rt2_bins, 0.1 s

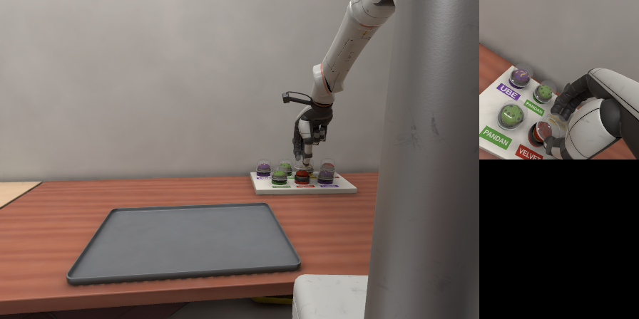R 850 62 908, 3 0 -100, 100 7 3, 40, tips 22 36 176, 34 97 177, 9 96 177, -14 60 82, -31 58 74. Base. Camera -215 249 1143, 97 2 -22, 3 -100 0

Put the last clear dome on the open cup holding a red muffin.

0 128 128 122 128 128 128 209 128 128 128 128 128 128 128 128 128 128 128 128 128 128 128 128 128 128
